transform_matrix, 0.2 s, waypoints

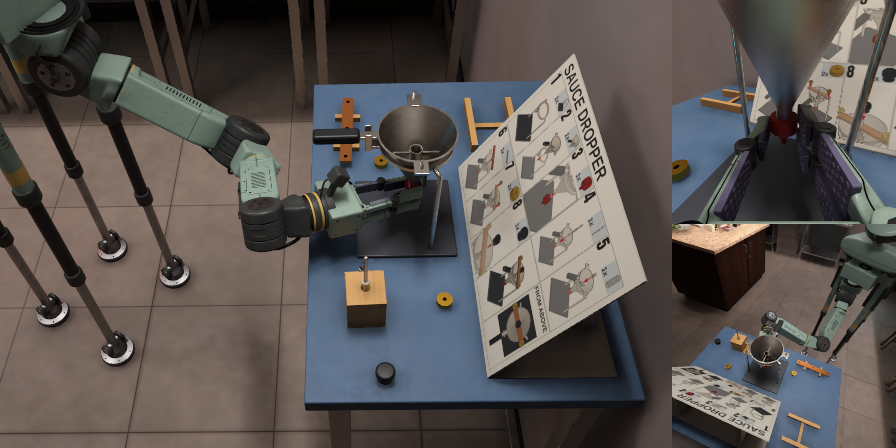R 907 35 963, 65 75 -11, 75 -66 1, 27. Base. Camera 1182 -679 1859, -30 53 -79, 88 47 -3
matrix: 0.066 0.754 0.653 0.907 0.093 -0.656 0.749 0.035 0.993 0.012 -0.114 0.963; gripper: 0.027
base: 0.000 0.000 0.000

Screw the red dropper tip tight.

matrix: 0.055 0.821 0.568 0.908 0.100 -0.571 0.815 0.032 0.993 0.012 -0.113 0.962; gripper: 0.019
